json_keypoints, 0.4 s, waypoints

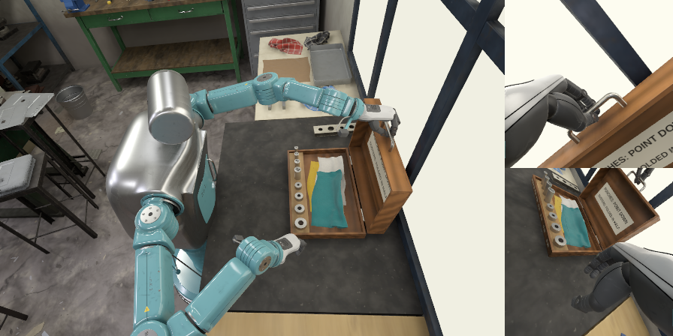R 442 -263 152, 0 0 -100, 77 64 0, 49, tips 15 15 125, 21 78 126, 4 79 126. L 772 72 314, 45 0 -89, -89 -1 -45, 0, tips 16 -43 123, 24 -51 124, 5 -49 123. Base. Camera 461 -613 1005, -13 63 -77, 99 5 -12
{"right": {"points": [442.1, -262.9, 272.4, 415.6, -285.4, 152.5, 468.6, -241.4, 152.3], "thumb": [14.7, 14.8, 124.6], "index": [20.6, 78.3, 126.1], "middle": [4.2, 79.0, 125.7]}, "left": {"points": [717.3, 71.2, 421.0, 762.7, 71.4, 309.4, 780.6, 71.6, 318.5], "thumb": [15.9, -43.4, 122.8], "index": [24.4, -51.1, 124.2], "middle": [5.2, -48.9, 123.2]}, "base": [0.0, 0.0, 0.000]}

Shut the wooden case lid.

{"right": {"points": [441.2, -263.2, 272.6, 414.9, -285.6, 152.6, 467.8, -241.8, 152.5], "thumb": [14.7, 14.9, 124.6], "index": [20.6, 78.1, 126.0], "middle": [4.2, 78.9, 125.7]}, "left": {"points": [705.6, 69.1, 425.9, 750.9, 69.4, 314.3, 768.8, 69.5, 323.4], "thumb": [19.9, -66.4, 111.8], "index": [19.4, -36.0, 116.6], "middle": [5.1, -43.7, 120.3]}, "base": [-0.1, -0.1, 0.000]}
